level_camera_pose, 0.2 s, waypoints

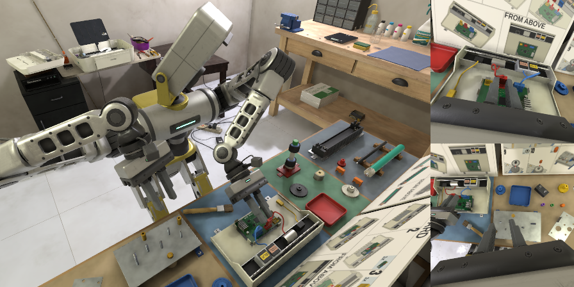R -107 464 385, 37 88 -29, -62 0 -79, 30. L 144 601 441, 52 49 -70, -80 -1 -60, 15. Base. Camera 1503, 1 62 78, 100 -1 0
R473616346537588471438500421030 L536650360552549430420499440015 B500500500

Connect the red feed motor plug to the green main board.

L536651360552549430420499440000
